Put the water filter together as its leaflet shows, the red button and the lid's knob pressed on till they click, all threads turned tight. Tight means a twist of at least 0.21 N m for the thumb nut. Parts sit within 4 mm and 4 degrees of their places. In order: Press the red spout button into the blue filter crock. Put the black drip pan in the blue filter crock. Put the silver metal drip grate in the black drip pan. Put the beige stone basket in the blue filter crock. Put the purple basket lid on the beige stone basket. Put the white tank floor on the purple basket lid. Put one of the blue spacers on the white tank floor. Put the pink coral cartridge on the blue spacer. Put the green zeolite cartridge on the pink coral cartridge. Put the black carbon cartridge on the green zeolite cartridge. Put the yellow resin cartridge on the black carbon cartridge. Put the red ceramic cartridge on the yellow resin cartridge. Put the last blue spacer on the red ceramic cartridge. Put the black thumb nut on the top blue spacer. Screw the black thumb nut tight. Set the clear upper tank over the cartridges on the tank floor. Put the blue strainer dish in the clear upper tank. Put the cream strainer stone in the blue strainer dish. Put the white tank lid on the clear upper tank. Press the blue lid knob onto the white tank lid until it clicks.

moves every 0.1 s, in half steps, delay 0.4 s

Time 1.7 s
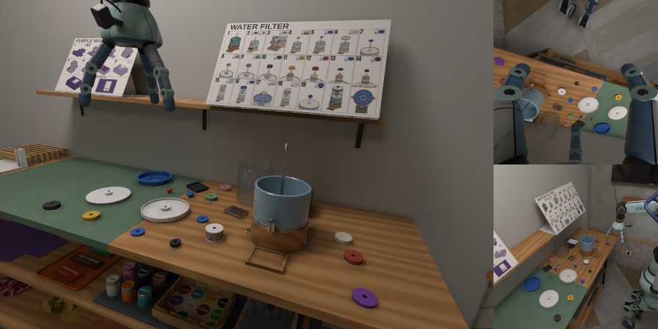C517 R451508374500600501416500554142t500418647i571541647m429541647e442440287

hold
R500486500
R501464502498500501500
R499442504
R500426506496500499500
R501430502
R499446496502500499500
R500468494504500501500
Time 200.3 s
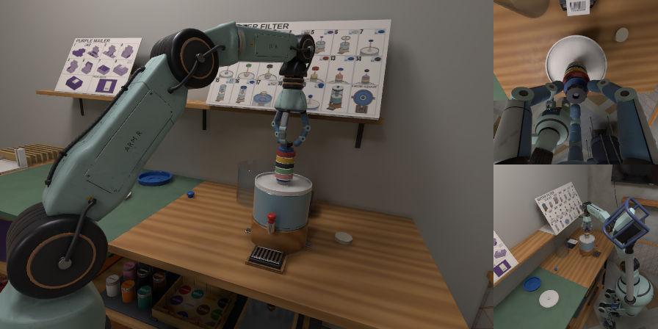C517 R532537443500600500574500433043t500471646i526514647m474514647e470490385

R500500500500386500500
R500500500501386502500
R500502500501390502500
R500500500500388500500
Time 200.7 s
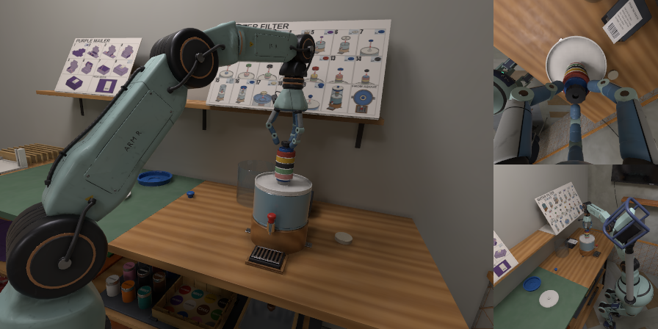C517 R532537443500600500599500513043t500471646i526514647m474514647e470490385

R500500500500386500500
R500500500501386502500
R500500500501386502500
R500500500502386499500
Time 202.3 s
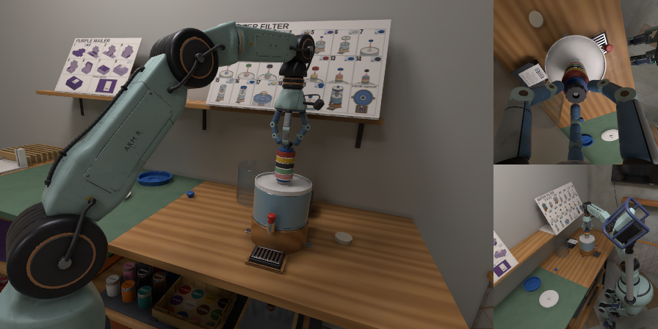C517 R532537443500600500410500457043t500471646i526514647m474514647e470490385

hold
Rt500504501i495497500m505498500
hold
R500500500500502500500t500504500i495497499m505497499
R500500500500506500500t500506500i496498500m505497500
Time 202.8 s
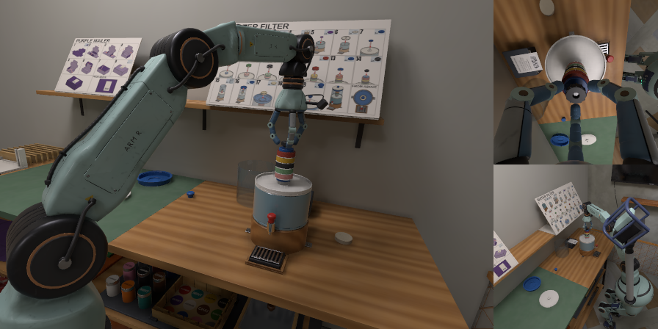C517 R532537443500600500414500448043t500471646i526514647m474514647e470490385

R500500500500514500500t500508497i490495496m510494496
R500500500500528500500t500503500i498499500m502499500
R500500500500546500500t500505498i493496497m506497497
R498498501500576500500t500509496i487493494m511494494
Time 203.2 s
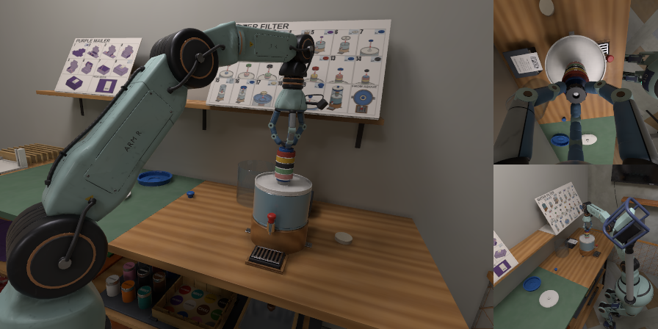C517 R532537443500600500413500450031t500476647i520511647m480511647e470490385

R498500501500602500500t500511495i485493492m513492493
R500498500500614500500i486494493m511493494
R498498501500614500500i485494493
R498498501498616501500m512492494
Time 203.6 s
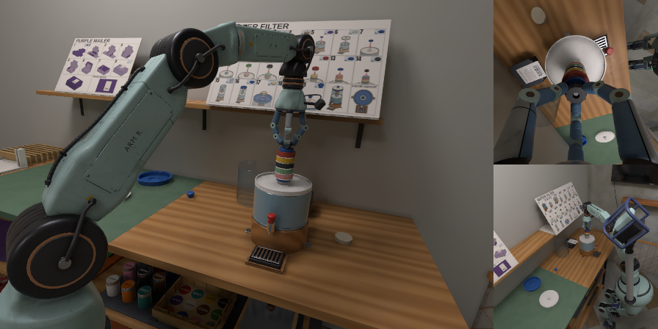C517 R532537443500600500401500485026t500478646i519510646m483510646e470490385

R498498501498612501500t500511495
R498498501499614498500
R498498501499614498500
R498498501500616500500
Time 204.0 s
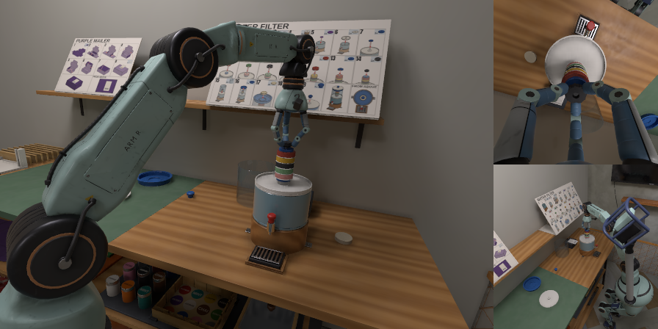C517 R532537443500600500424500565025t500478646i519509646m483510645e470490385

R499498503500612500500
R499498503500614500500
R498498501500614500500
R498498501500612500500
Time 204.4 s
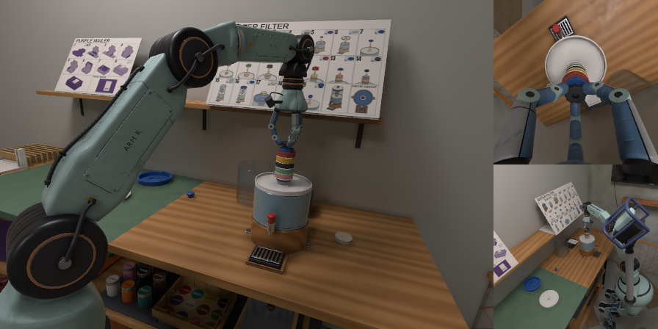C517 R532537443500600500501500600025t500478646i518509646m482509646e469490385

R499498503498614501500
R499498503498616501500
R499498503499616498500
R498496501499616498500i488494494
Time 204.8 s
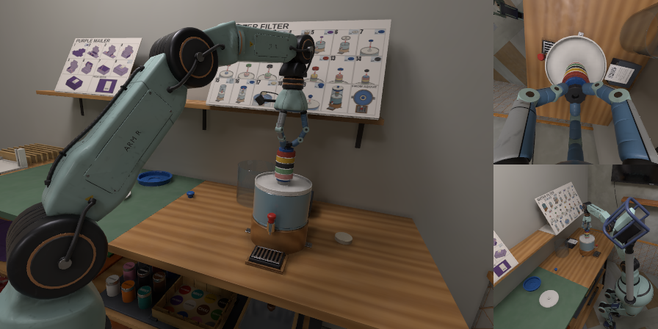C517 R532537443500600500577500564025t500479646i518510646m482509646e469490385

R498496501500616500500
R501498502500614500500
R500498500499612498500
R498496501499614498500t500509496
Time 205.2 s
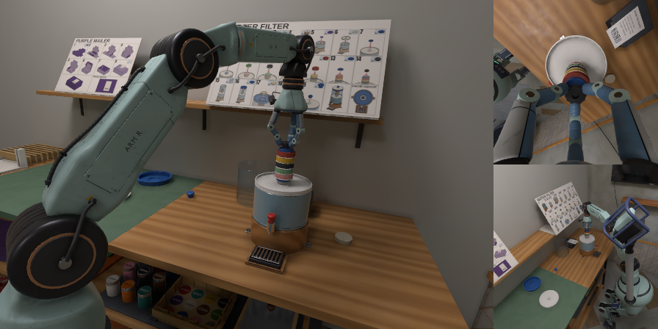C517 R532537443500600500598500483025t500479646i518510646m482510646e470490385

R499496503500614500500
R500496500500614500500
R500496500499616498500
R498496501499616498500
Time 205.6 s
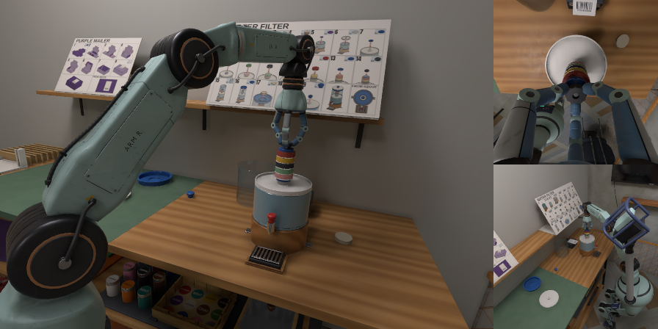C517 R532537443500600500550500413026t500479646i518510646m482510646e470490385

R498496501500606500500
R500496500500564500500
R500496500500522500500
hold
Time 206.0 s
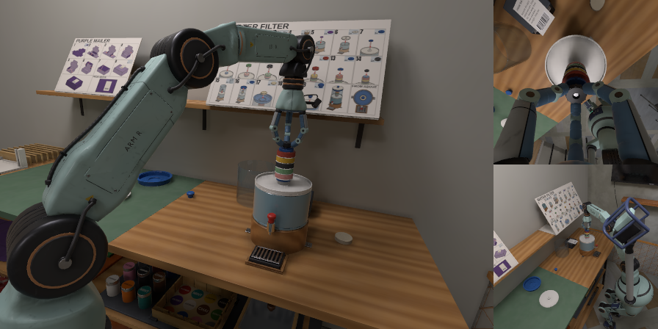C517 R532537443500600500465500406026t500479646i519510646m483510646e470490385

Rt500507497i488495495m509493495
hold
Rt500506498i490497496m507494496
R498494501
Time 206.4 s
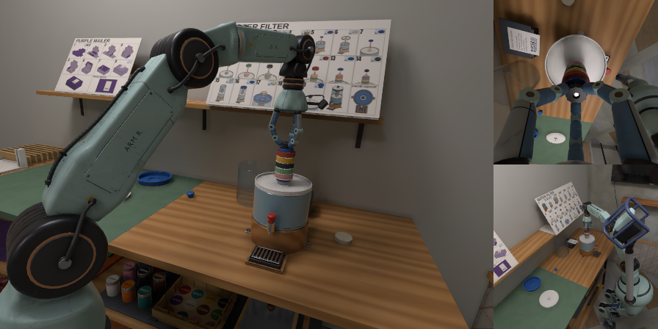C517 R532537443500600500440500420026t500479646i519510646m483510646e470490385

hold
R498494501
Rt500507497i489495495m508494496
Ri488495495
hold
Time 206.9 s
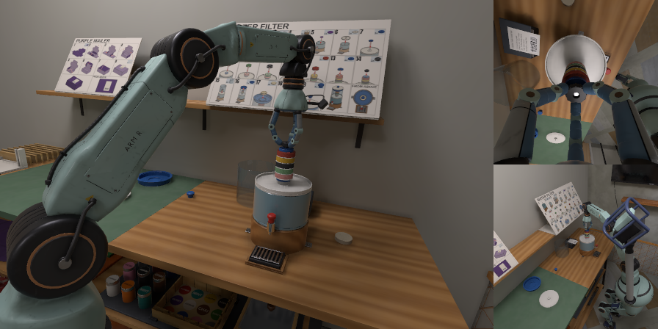C517 R532537443500600500440500420026t500479646i519510647m482510646e470490385

Rt500504499i494497498m504497498
Rt500500501i500500499m501500500
R498496501500496500500t500498500i502501500m498501500
R498498501500492500500t500496500i503502500m496502500
R500500500500480500500t500493499i505503500m493504500
R500502500500464500500i505503499
R500502500500440500500i503502500
R500500500500410500500t500499500
R500500500500392500500
